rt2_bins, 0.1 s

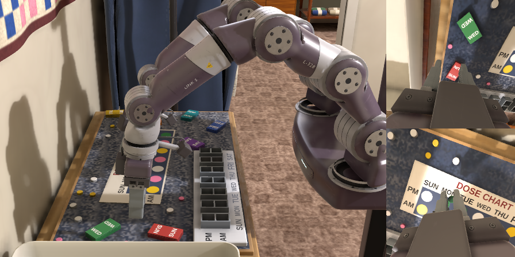R 601 -8 848, 32 18 -93, 49 -87 0, 16. L 540 268 890, 9 1 -100, 0 -100 -1, 40. Base. Camera 430 1117 1466, 0 -90 -43, -100 0 0

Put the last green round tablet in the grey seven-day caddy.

0 112 140 130 128 128 134 217 128 128 128 128 128 128 145 128 128 128
